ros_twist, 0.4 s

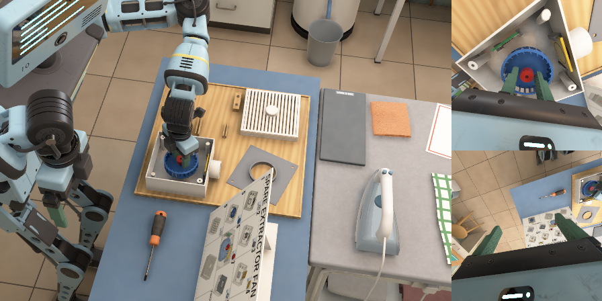R 329 -375 529, 0 0 -100, 0 100 0, 110. L 404 75 66, 0 1 -100, 76 -65 0, 34. Base. Camera 686 -894 1434, -9 60 -80, 98 21 4

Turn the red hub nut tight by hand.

right_twist: {linear: {x: 0.000, y: 0.000, z: 0.000}, angular: {x: 0.00, y: 0.00, z: 0.00}}
right_gripper: {position: 0.110}
left_twist: {linear: {x: -0.001, y: 0.001, z: -0.002}, angular: {x: -0.02, y: 0.00, z: -0.91}}
left_gripper: {position: 0.017}
cmd_vel: {linear: {x: 0.000, y: 0.000}, angular: {z: 0.000}}
